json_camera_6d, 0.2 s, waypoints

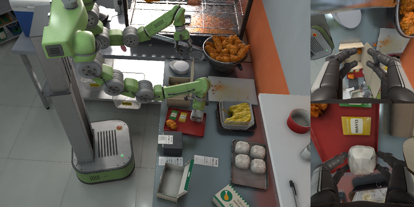R 249 65 1698, 1 64 77, 26 -74 62, 68, tips 18 -42 147, 18 42 147, -18 42 147, -18 -42 147. L 181 -321 1766, 23 74 63, 96 -8 -25, 23, tips 18 19 146, 18 -19 147, -18 -19 146, -18 19 147. Base. Camera 1391, -1 -64 -77
{"right": {"position": [0.249, 0.065, 1.698], "rotation": [-0.966, -0.195, 0.170, 0.258, -0.743, 0.617], "gripper": 0.068, "thumb": [0.018, -0.042, 0.147], "index": [0.018, 0.042, 0.147], "middle": [-0.018, 0.042, 0.147], "ring": [-0.018, -0.042, 0.147]}, "left": {"position": [0.181, -0.321, 1.766], "rotation": [0.133, -0.668, 0.733, 0.965, -0.083, -0.250], "gripper": 0.023, "thumb": [0.018, 0.019, 0.146], "index": [0.018, -0.019, 0.147], "middle": [-0.018, -0.019, 0.146], "ring": [-0.018, 0.019, 0.147]}, "base": [0.000, 0.000, 0.000]}

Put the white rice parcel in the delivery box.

{"right": {"position": [0.249, 0.047, 1.675], "rotation": [-0.966, -0.195, 0.169, 0.258, -0.743, 0.617], "gripper": 0.066, "thumb": [0.018, -0.041, 0.147], "index": [0.018, 0.041, 0.147], "middle": [-0.018, 0.041, 0.146], "ring": [-0.018, -0.042, 0.147]}, "left": {"position": [0.181, -0.321, 1.765], "rotation": [0.133, -0.668, 0.732, 0.965, -0.083, -0.250], "gripper": 0.023, "thumb": [0.018, 0.019, 0.146], "index": [0.018, -0.020, 0.146], "middle": [-0.018, -0.020, 0.146], "ring": [-0.018, 0.019, 0.146]}, "base": [0.000, 0.000, 0.000]}
